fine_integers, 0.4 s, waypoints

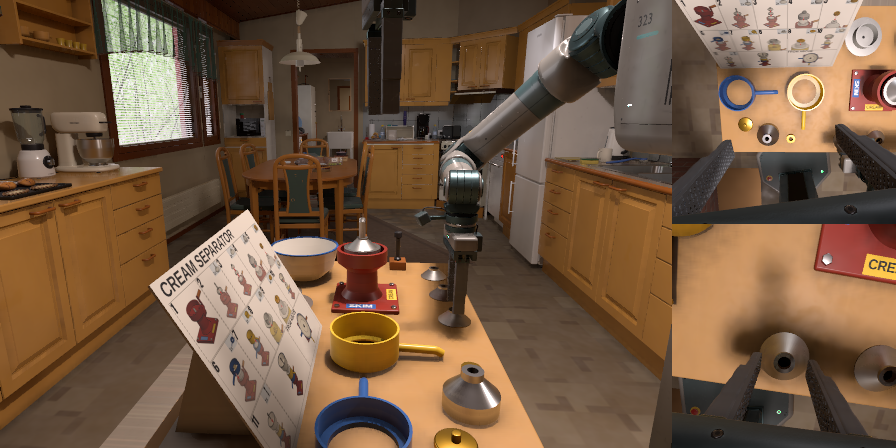R 359 -219 45, 0 0 -100, -13 -99 0, 56. L 565 -9 463, 0 0 -100, 0 -100 0, 128. Base. Camera 674 667 449, -6 -97 -24, -100 6 -1
35878,-21866,4542,31327,-2072,50,5625,56458,-851,46316,-31396,3,28,12800,0,0,0

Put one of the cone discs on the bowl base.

35839,-21913,3434,31333,-2079,80,5625,56456,-854,46316,-31394,4,13,12800,18,-4,1
